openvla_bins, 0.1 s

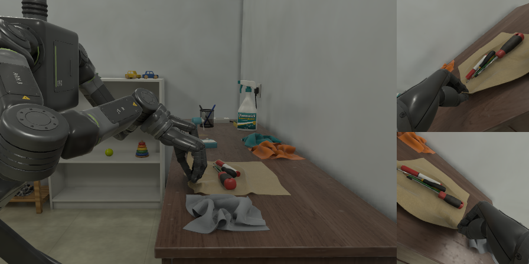R -13 113 823, 13 97 18, 99 -14 1, 0, tips 12 41 125, 19 47 124, 3 49 126, -13 47 121, -28 49 110. L -26 67 1074, 25 95 19, -97 25 1, 0, tips 15 -42 125, 21 -54 127, 3 -48 126, -13 -47 122, -27 -49 110. Base. Camera 1108, 1 -98 -18

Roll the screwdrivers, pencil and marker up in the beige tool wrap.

124 131 129 127 128 127 0 128 128 128 128 128 128 128 128 128 128 128 128 128 128 128 124 131 129 128 128 126 0 128 128 128 128 128 128 128 128 128 128 128 128 128 128 128 128 128 128
